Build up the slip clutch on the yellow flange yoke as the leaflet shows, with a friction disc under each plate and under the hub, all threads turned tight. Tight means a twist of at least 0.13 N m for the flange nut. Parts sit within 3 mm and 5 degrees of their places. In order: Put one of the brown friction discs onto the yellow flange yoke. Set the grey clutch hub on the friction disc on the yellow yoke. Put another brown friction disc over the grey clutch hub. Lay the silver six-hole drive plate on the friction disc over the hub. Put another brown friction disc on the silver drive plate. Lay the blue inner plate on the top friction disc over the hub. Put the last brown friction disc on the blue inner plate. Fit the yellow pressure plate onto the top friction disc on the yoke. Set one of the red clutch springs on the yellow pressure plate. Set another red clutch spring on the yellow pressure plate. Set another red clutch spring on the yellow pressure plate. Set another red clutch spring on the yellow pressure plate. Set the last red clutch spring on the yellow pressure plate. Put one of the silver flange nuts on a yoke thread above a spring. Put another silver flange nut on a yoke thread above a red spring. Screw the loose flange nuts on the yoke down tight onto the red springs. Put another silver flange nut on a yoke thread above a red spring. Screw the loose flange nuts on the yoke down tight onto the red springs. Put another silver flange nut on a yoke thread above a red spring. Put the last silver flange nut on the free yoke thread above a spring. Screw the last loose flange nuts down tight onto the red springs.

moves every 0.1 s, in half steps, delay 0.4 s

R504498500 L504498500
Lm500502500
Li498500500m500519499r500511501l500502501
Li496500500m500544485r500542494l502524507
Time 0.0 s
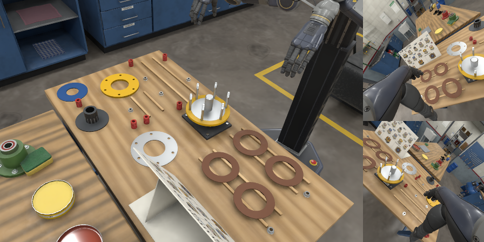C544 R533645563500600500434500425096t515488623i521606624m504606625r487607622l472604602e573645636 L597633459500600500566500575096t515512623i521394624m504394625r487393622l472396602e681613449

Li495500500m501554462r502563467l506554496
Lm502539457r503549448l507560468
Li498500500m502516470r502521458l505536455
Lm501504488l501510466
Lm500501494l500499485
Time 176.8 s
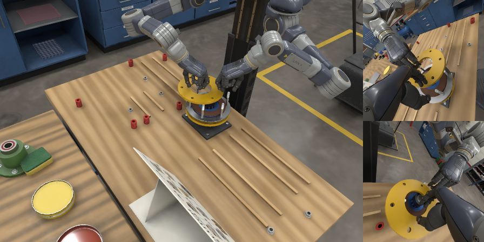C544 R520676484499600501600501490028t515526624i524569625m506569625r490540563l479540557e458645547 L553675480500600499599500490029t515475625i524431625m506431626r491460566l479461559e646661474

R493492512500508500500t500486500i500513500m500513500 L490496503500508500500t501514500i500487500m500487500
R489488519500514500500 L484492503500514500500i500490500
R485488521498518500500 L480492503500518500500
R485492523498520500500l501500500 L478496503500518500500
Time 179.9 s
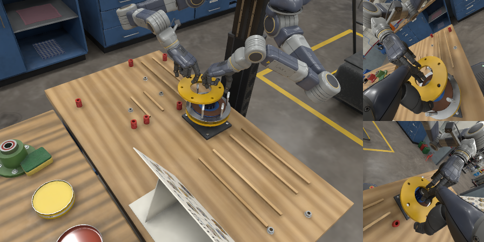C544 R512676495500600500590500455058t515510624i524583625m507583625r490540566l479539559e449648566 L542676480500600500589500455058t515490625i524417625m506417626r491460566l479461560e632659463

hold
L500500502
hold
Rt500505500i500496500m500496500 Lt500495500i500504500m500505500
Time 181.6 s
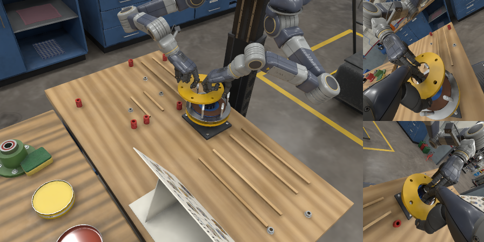C544 R512681495500600500590500455044t515518624i524577626m507577625r490540561l479540555e450652567 L542682480500600500589500455045t516482624i524423625m507423625r490460561l479460555e634662466

hold
R500498502t503527493r500501499l500501499 L500496502r499499499l500499499
R500496502
L500494502
R500492504r500501499l500501499 L500492502t501473493r500498499
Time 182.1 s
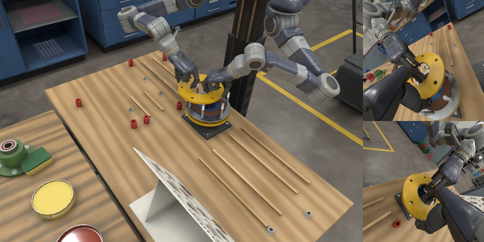C544 R512681495500600500590500455044t514517624i524576625m506577625r490541557l479540552e450652567 L542682480500600500589500455044t516482624i524423625m507423625r491459557l479460552e634662466

R500486504 L500486504
R502480502 L502480504
R508480497500498500500 L510480501500498500500
R516482493500496500500 L518482497500496500500
R521484489500494500500e504486474 L524482494500494500500
R523488484500494500500e506488472 L528488492500494500500
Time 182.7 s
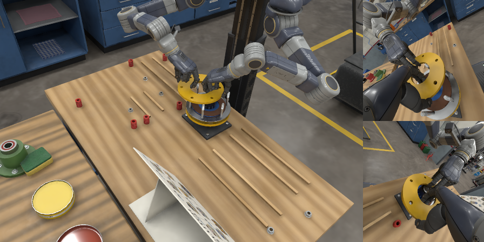C544 R512681495500600500590500456044t515517624i524576625m506577625r490542556l478542551e450651567 L542681480500600500589500455045t515482624i524423625m507423626r490457556l478459551e634662466

R523494484500494500500e510492469 L528494492500494500500
R523496484500494500500e510494471 L526496492500494500500
R521496489498494500500e510496475 L524496494500494500500
R517494491498494500500t501527493r499501500e509496479 L520494497500494500500
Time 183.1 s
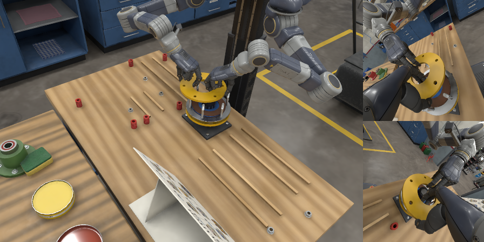C544 R514678493500600500591500458044t515517624i524576625m506577625r490542556l478542551e450649563 L545678479500600500591500458045t515482624i524423625m506423626r490457556l478459551e636661466

R510494497 L512494499
hold
hold
hold
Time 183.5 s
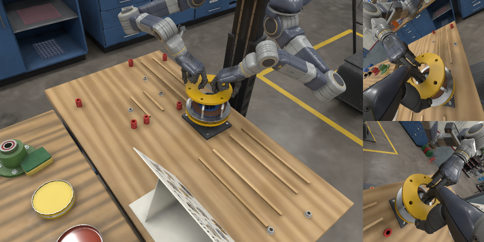C544 R519678489500600500593500463044t515517624i524576625m506577625r490542556l478542551e453648557 L550678476500600500593500462045t515482624i524423625m506423626r490457556l478459551e641662471

hold
R500494504
hold
hold
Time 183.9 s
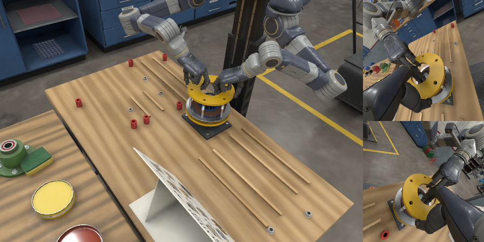C544 R521678488500600500593500464044t515517624i524576625m506577625r490543556l478542551e453648555 L552678476500600501593500464045t515482624i524423625m506423626r490457556l478459551e643662472

hold
hold
R498494506
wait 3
R498500504502500500500 L500500504
R498506504 L500508504
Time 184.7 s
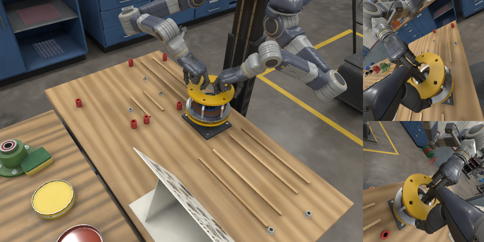C544 R520678488500600500593500464044t515517624i524576625m506577625r489543556l478542551e453648556 L552678476500600500593500464044t515482624i524423625m506423626r490457556l478459551e643662472

R498512504 L500514504502500500500
R498516506 L500516504
R498516504 L500516504
R500516504 L502516504
R500518504 L502518504t503473493e505510510
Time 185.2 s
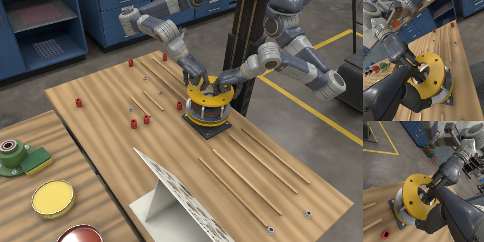C544 R520680488500600501593500464044t515517624i524576625m506577625r489543556l478542551e453649556 L552680476500600501593500464044t515482624i524423625m506423626r490457556l478459551e643663472

R498518504 L500518504e505510510
R498510504 L500510504e502504504
Le502500500
hold
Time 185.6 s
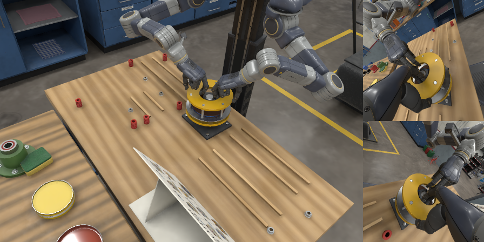C544 R520685488500600501593500464044t515517624i524576625m506577625r489543556l478542551e454651557 L552685476500600502593501464045t515482624i524423625m506423626r490457556l478459551e643666475

hold
R500498504t500514498i499493499m500493498 L500498504t501486498i500507499m499508498
Rt501500500i500499500m500499500 Lt499500500i500501500m500501500
Rt500499500i500501500m500501500 Lt500501500i500498500m500498500
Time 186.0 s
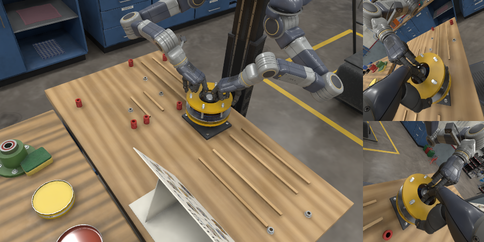C544 R520688488500600501593500464044t514517624i524576625m506577625r489543556l478542551e454653557 L552688476500600502593501464044t516482624i524423625m506423626r490457556l478459551e644668477

Rt500498500i500503500m500503500 Lt500502500i500497500m500497500
Rt500495500r500499504l500500502 Lt500505500r500502502l500501502
Ri500502500l501498505 Li500499500r500502504
Rt501498500r501497504l501496505
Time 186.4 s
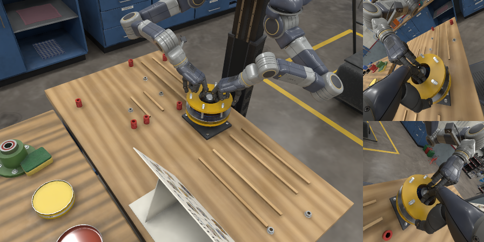C544 R520688488500600500593500464043t515518624i523576625m506576625r489543556l478542551e454654557 L552688476500600501593501464045t516483625i524423625m506423626r490457556l478459551e644668477

Rr501498504l501498504 Lm500497500l501500502
Rr500499503
hold
Rr500500501l500500501 Lm500497500
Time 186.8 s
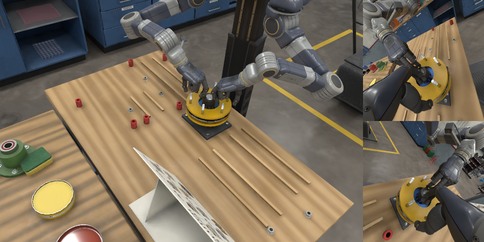C544 R520688488500600501593500464051t515513624i523580625m506579625r490542560l478541554e454653557 L552688476500600501593501464051t515487624i524420625m506421626r490459559l478460553e644668477

hold
R500492504 L500492502m500496501
R500480504r500501501 L500482502
R500464502t500501500l500500501e495474490 L500466504m500499500r500500501l500501501
R500448502r500500502 L500448504t500499500m500502500r500500502l500500502
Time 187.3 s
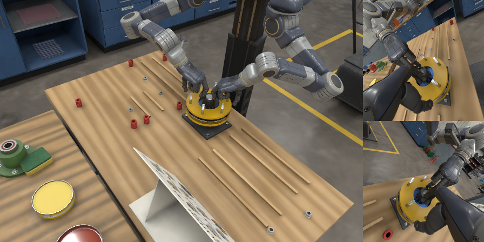C544 R520688488500600501593500464051t515513624i523580625m506579625r490540563l478539558e454653557 L552688476500600501593501464052t515487624i524420625m506421625r490459560l479460555e644668477

R500446504 L500444502l500500502
R500458504l501500501 L500458502m500502500r500500502l500500502
R500474502 L500476502r500500502
R500488502 L500488504r500500502l500500502
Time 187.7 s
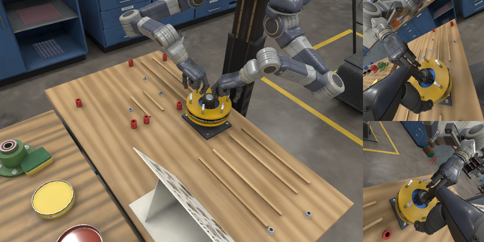C544 R520682488500600501593500464051t515513624i523580625m506580625r490541564l478539558e454651557 L552682476500600501593501464054t515487624i524420625m506418626r490459561l478460555e643666475

Lr500500502
hold
L500500502r500501501l501501501
Lr500501501
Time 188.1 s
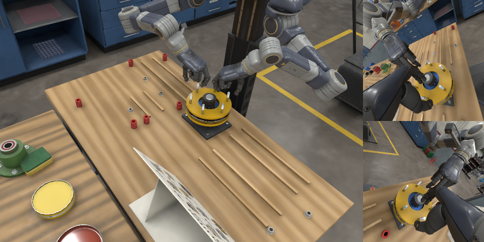C544 R520674488500600500593500464051t515514624i523580625m506580625r490540566l479539559e453646555 L552674476500600501593501464052t515487624i524420625m506420626r490459563l478460557e641661470

hold
Lr500500501
hold
R500500500
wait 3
R488500505500504500500t500501500m500499500 L490498501t500499500
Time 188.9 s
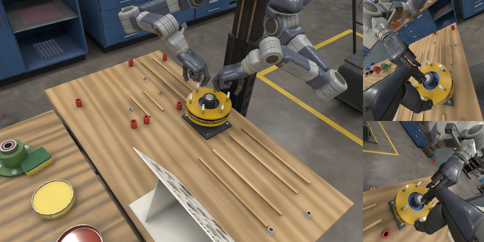C544 R520674488500600501593500464051t515514624i523580625m506580625r490540566l479539559e453646555 L552674476500600501593501464052t515487624i524420625m506420626r490460566l479461559e641661470

R472504506500508500500 L476498500498498500500e485488483
R446510507500516500500 L456500499e470486472
R423516511500526500500 L438500496500498500500e449484461
R407518512500532500500 L424498495500498500500e435482456
R401518512500532500500 L418498495e429480458
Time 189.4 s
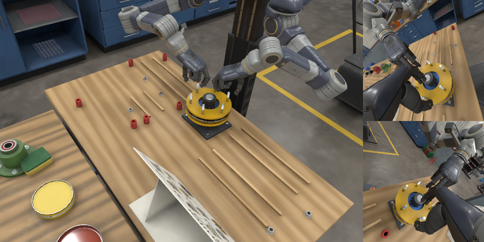C544 R519674488500600501593500463051t515514624i523580625m506580625r490540566l479539559e453646555 L551674476500600501593501464052t515487624i524420625m506420626r490460566l479461559e641660469

R399518513500534502500 L416500495498498500500
R401518512500534502500e490508563 L418500495498496502500
R401520512498534500500e494506559 L420500495
R401520512498534500500 L419500493500498500500
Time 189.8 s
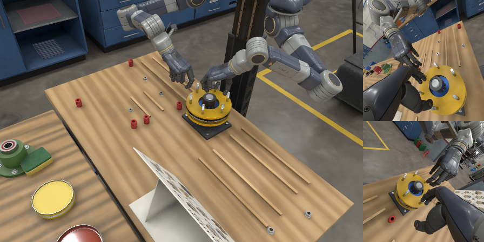C544 R504678490500600501585500447050t515514624i523580625m506579625r490540566l479539559e449649567 L538674474500600501594500465051t516486624i524420625m506420626r490460566l479461559e631656461

R401518512500534502500 L417498493500498500500
R401518512500534502500 L417498493498496502500
R401520512500534500500e502504532 L419500493
R400520510500532500500e502500526 L419500493
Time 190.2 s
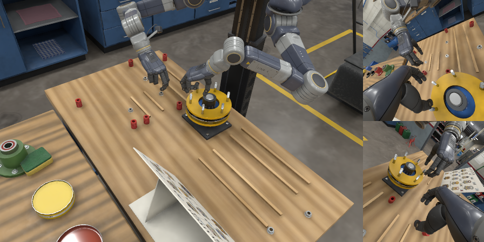C544 R481682492500600500568500427050t515514624i523580625m506579625r490540566l479539559e447651582 L519675473500600501594500467051t516486624i524420625m506420626r490460566l479461559e614652455

R400520510500532502500e501500518 L421504493498498500500
R402522510500534502500e501502512 L426514495
R405524512500534502500e501502508 L432530498500498502500
R404528510500532502500e502506502 L440546500500496502500
